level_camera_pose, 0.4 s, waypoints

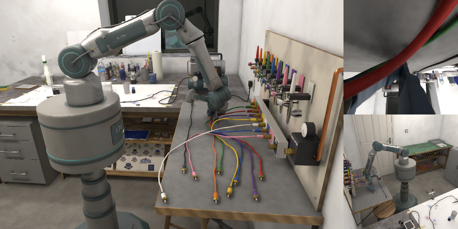R 179 494 1201, -3 62 78, -96 -24 15, 0. Base. Camera 1363, -2 38 92, 100 4 0
R545624550497562578404476515000 B500500500

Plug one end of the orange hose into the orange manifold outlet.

R547624550493561579406470515000
